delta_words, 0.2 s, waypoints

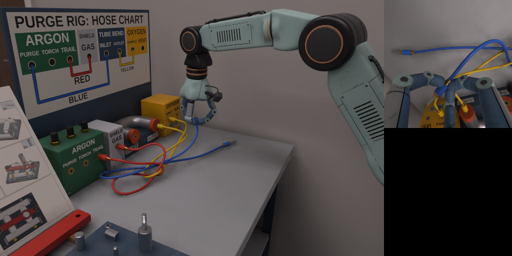R 15 322 858, -1 100 7, -99 1 -16, 6, tips 0 -15 132, 3 6 132, -8 9 132. Base. Camera 419, 1 36 93, 100 -2 0

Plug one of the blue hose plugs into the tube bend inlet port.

R left 14 down 1 near 19 tipaway 1 ccw 15 open 9t500521484i477482471m523483473 B500500500
